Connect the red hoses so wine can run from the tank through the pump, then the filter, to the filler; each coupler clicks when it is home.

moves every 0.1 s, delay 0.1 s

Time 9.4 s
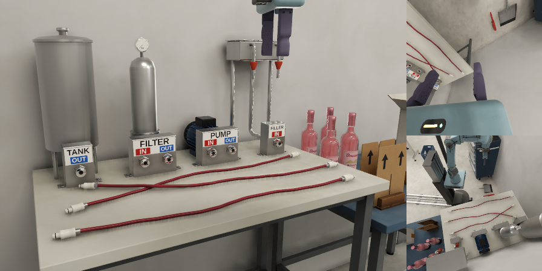C513 R528500380500600500510500401072e609460384

hold
B505500500
B517500500
B530499500
B534499500
B527500500
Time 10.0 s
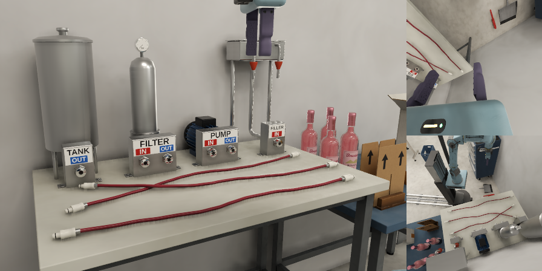C513 R517500379500600500510500401072e598460383

hold
B500500493
B498500480
B499500466
B500500454
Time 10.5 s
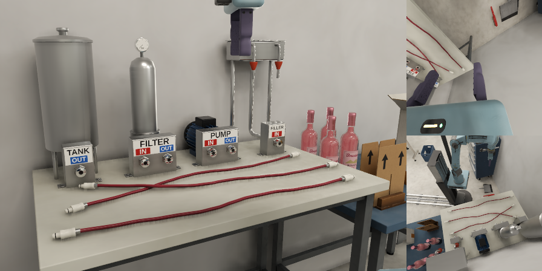C513 R515500385500600500505500400072e596460385

B500500444
B500500435
B500500430
B500500427
B500500428
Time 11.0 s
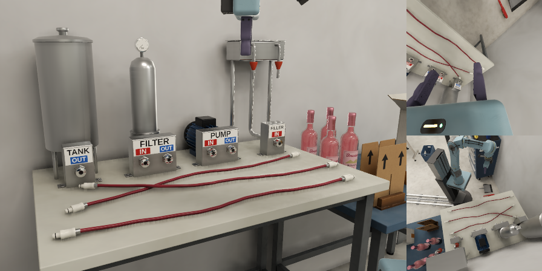C513 R520500414500600500480500402072e598460394

B500500432
B500500439
B500500447
B500500457
B500500470
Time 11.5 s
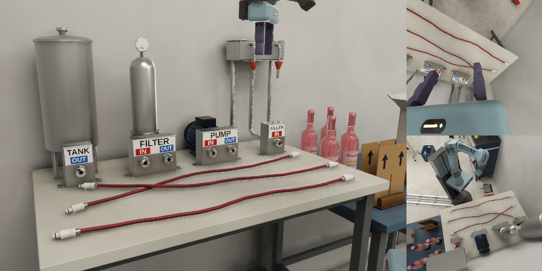C513 R531500438500600500459500409072e603460401

B500500485
hold
hold
hold
hold
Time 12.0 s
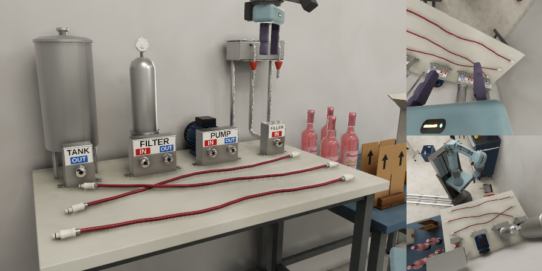C513 R532500441500600500456500410072e603460402

R503504507501503500460
R506508515502507500460
R509513523502511500460
R511517530503514500500
R513519534504516500500
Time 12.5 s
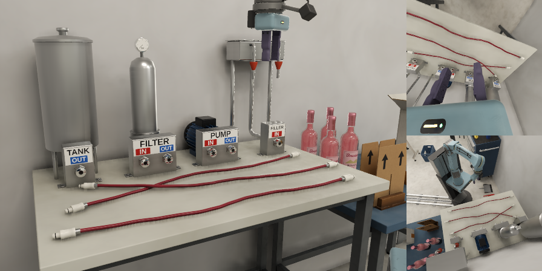C513 R536505450500600503443503418031e604460404

R514520536504518500500
R514520537505518500500
R514520537505517500500
R514520536504517500500
R514520536504517500500
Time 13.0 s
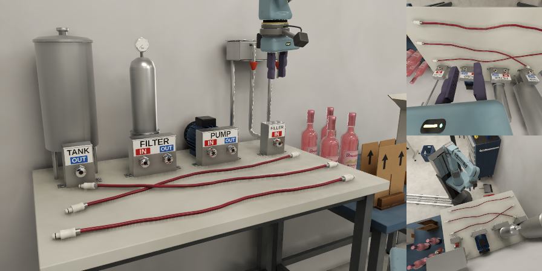C513 R544516470502599511419508442029e603461410

R514520537505518500500
R514519536505518500500
R514520536504517500500
R514520537505517501500
R514520537505517501500
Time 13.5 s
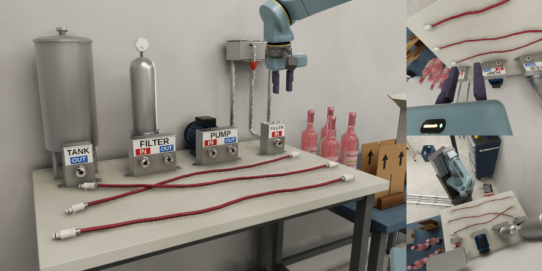C513 R551528491507598518404511473029e600465420

R514520536505517501500e497509522
R514521537505517502500e498510523
R515520537506517502500e497511522
R514519536506517502500
R513520536506517503500
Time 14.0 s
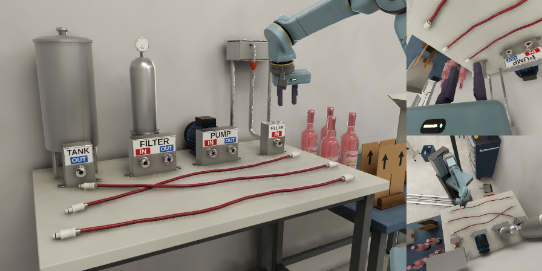C513 R560539511511596524401509506029e598471432

R514521537506517503500
R515520536506517503500
R514519536506516503500
R514520537506516503500
R514520537506517503500
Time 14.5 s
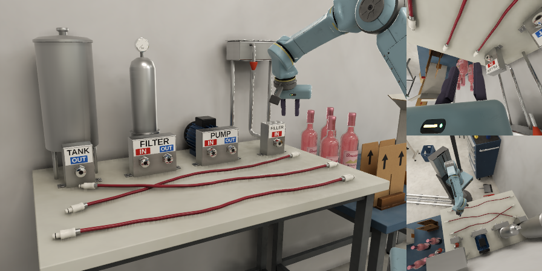C513 R567550531514594531408501538029e595480445

R514520536506517503500
R514520536507516503500
R514521536507516504500
R514524536507516504500
R515527537507516504500
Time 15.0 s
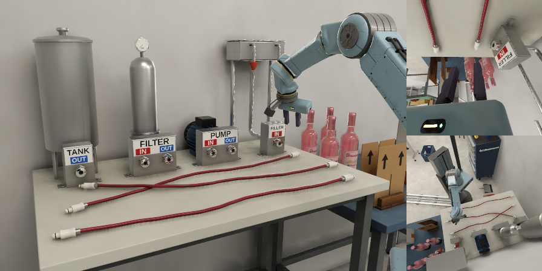C513 R576562552519591537425489565030e591493459

R513532536506516504500
R513534534506515504500e500538527
R512535531506512503500
R511533526505510503500
R506525518504507502500
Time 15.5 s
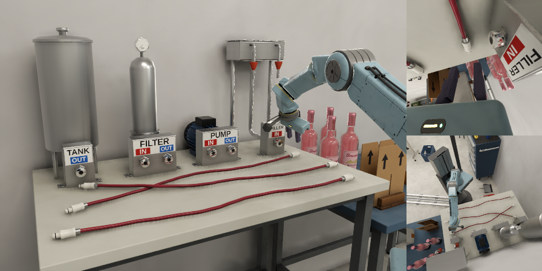C513 R583580569523588541445477580029e591513472

R503516511503504502500
R502508506502502501500
hold
R500501501500500500500
R500499500
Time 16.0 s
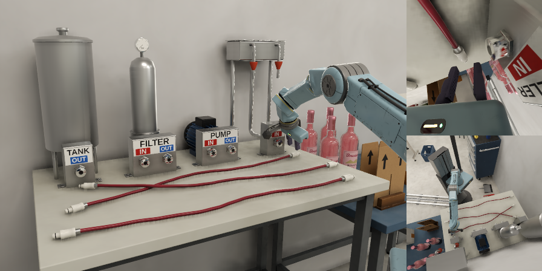C513 R584585573523588542449474582029e591518475

hold
hold
hold
hold
R501509499
R501517499
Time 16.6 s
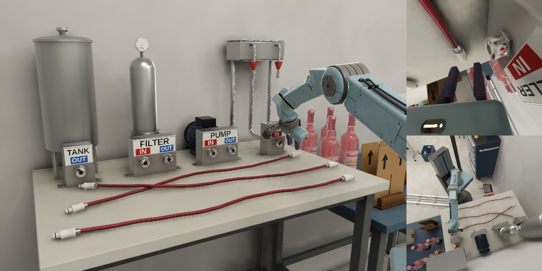C513 R584586572523588542449474582029e591519475

R501518499500499500500
R501515499499499499500
R502510497497500498500
R502506495495500497500
R504503493493500496500
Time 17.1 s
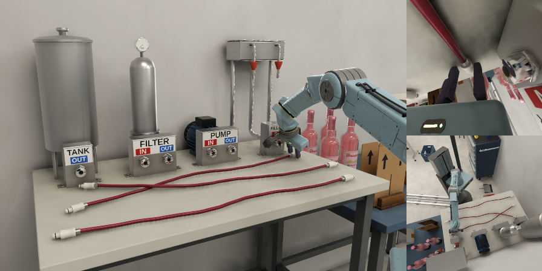C513 R585593571525589539447479582029e590522476

R504504492492500495500
R504504492492500494500
R504503492492500494500
R504502493492500495500
R503502495494500497500
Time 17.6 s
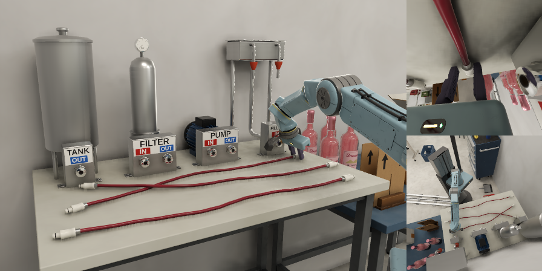C513 R587595567534591525446497584029e589527478

R502501497
R501500499499500499500
hold
R500501500500500500471
R500500500
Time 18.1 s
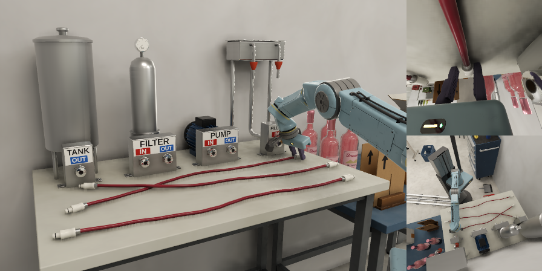C513 R588595566536591523446500584027e588528478

hold
hold
hold
hold
hold
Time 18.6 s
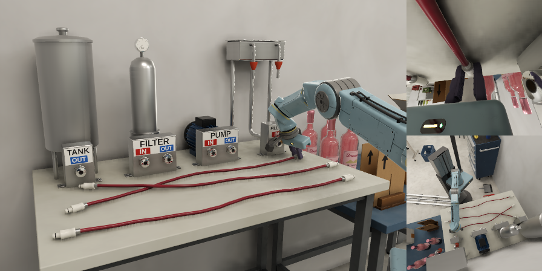C513 R587595566536591523446500584017e588528478

hold
R502493500500498500500
R505486500500495500500
R510483499500491500500
R513486498500486500500
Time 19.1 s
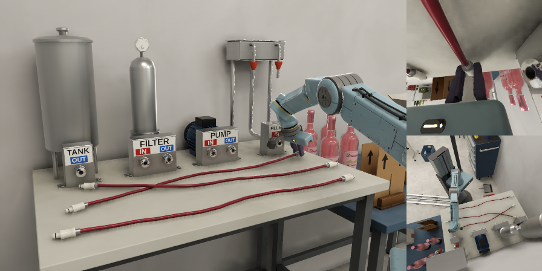C513 R590590566534591525440500580017e590523476

R516486498500483500500
R517486498500482500500
R517486498499482500500
R516485497499482500500
R515485497500482500500e527477492
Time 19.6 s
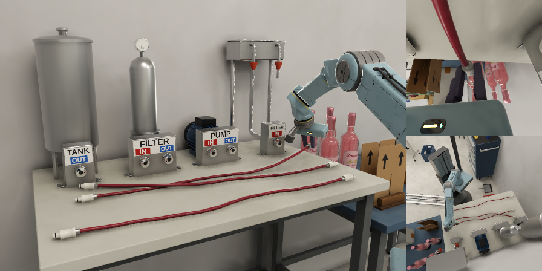C513 R599582565524591535417501555017e601508472

R514486496500482500500
R510489496500482500500
R504492494500482501500
R498495492500482501500
R494497491500482500500
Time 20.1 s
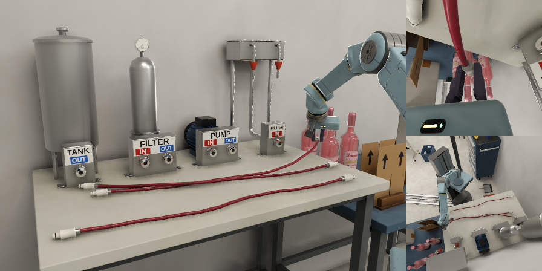C513 R602577562510591541403500524017e613499467

R490499490500482500500
R489500489500482500500
R488500489500481500500
R485499488499482500500
R476499485499483500500
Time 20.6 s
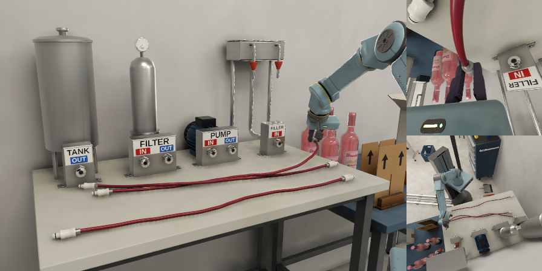C513 R596577556496591542401500489017e620494464

R466499482500484500500
R457499482500488500500
R452498482499492500500
R450498482499495500500
R450498482500496500500
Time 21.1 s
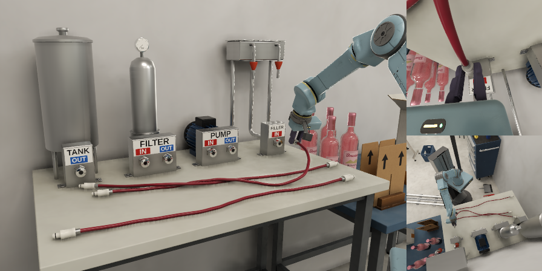C513 R573576546488591540405500470017e612491462

R450498482500496500500e475499495
R450498482500496500500e475500496
R450498482500496501500e473501495
R449498482500496501500e472503495
R450499484500497500500e472506496
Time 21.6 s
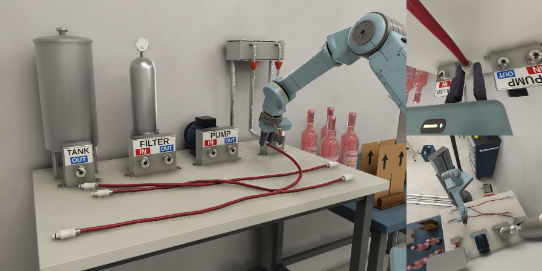C513 R545575536484591539407500462017e597492459

R450498486500496500500
R454499490500496500500
R460499495500497500500
R469500499500497500500
R480500501
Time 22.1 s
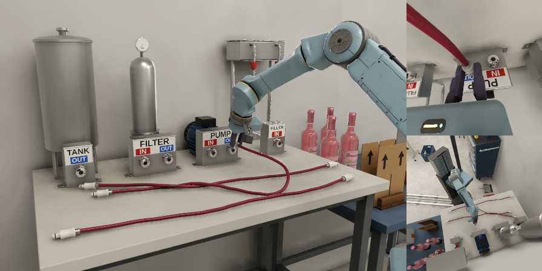C513 R521574532482591538410500456017e584497459

R490500501
R496500500
hold
hold
hold
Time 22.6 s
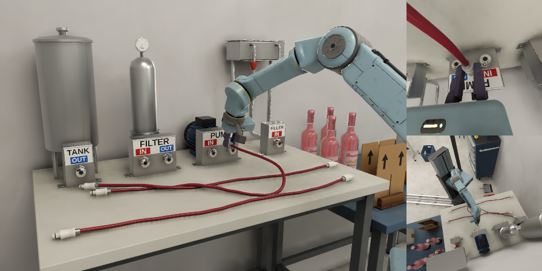C513 R519574532481591538411500455017e582499459

R496504499
R493508498
R492511498501500500500
R492511498501500501500
R491512497
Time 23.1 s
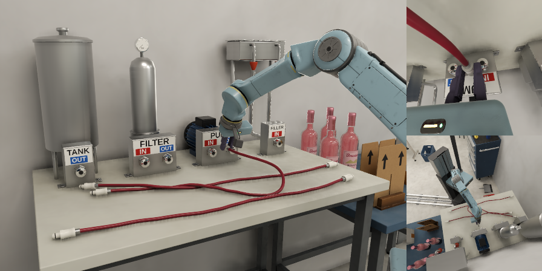C513 R516579532481590538411500455017e579501459

R491512497
R491511498501500500500
R492510498
R494507499
R496504500
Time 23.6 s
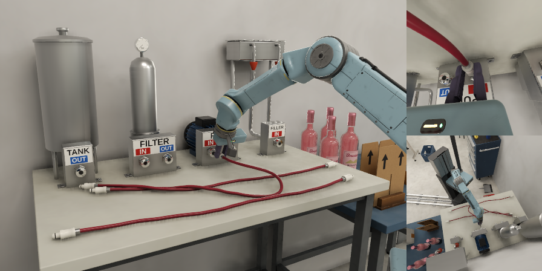C513 R511584530480590539411500455017e575504460

R498502502
R498501504
R497500506
R496500507
R495499509501500501500
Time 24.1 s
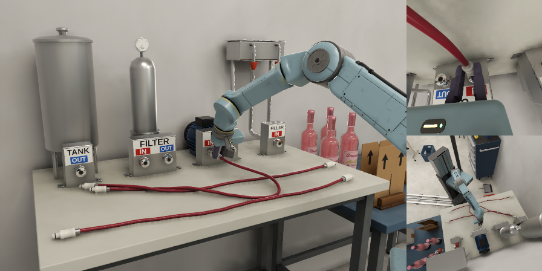C513 R509585533480590539411500455017e574508461

R495498512502499501500
R493497514504498501500
R492496516505497501500
R492495517506497501500
R492494517506497502500
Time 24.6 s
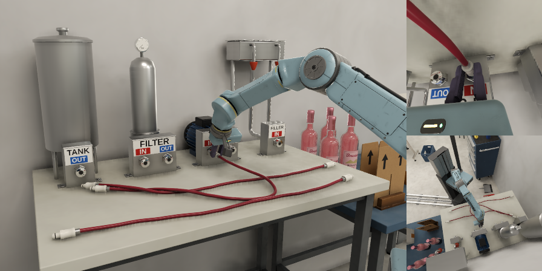C513 R508585537481589541411502454017e572511463

R493494515
hold
R493495514
hold
R494495513
R496497508502499502500
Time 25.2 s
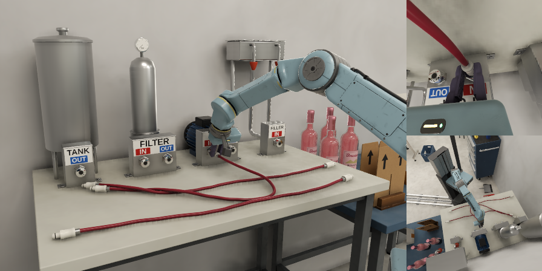C513 R508585537480589541412502453017e572512463

R498499503499501501500
R500500499498502501500
R501501497497502500500
R501501496
hold
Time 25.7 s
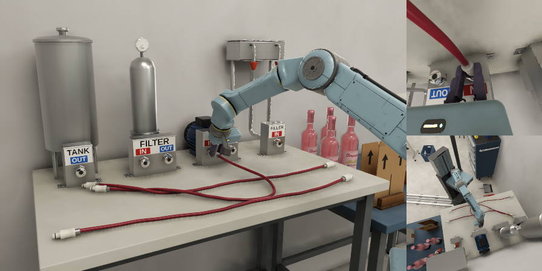C513 R508584537480590539411500455017e573511463

hold
R502502496498501500519
hold
hold
hold
R500500500
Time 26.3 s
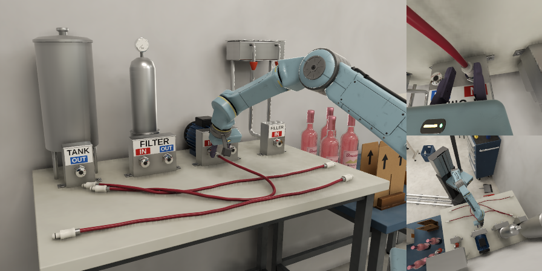C513 R508585536480590538410499455036e573511463

hold
R500495498
R500487494
R505478489500501500500
R513471484500503500500e514470487
